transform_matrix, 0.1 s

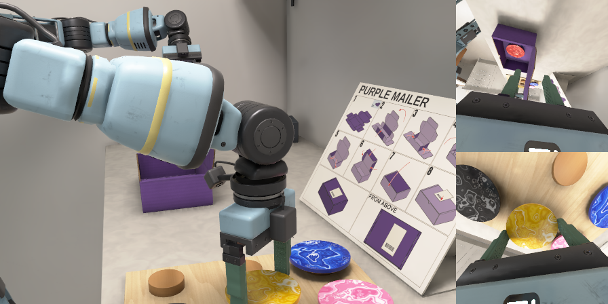R 457 -565 66, 1 -1 -100, 82 57 0, 99. L 576 225 243, -8 -61 -79, 99 -13 0, 45. Base. Camera 242 -1061 397, 32 91 -26, 94 -34 -4
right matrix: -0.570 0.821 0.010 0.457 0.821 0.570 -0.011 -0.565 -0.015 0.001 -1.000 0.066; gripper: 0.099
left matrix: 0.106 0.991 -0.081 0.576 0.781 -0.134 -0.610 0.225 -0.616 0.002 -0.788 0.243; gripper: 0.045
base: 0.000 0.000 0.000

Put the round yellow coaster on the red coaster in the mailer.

right matrix: -0.577 0.816 0.003 0.455 0.816 0.577 -0.006 -0.529 -0.006 -0.001 -1.000 0.087; gripper: 0.093
left matrix: 0.106 0.991 -0.081 0.575 0.781 -0.133 -0.610 0.225 -0.616 0.002 -0.788 0.243
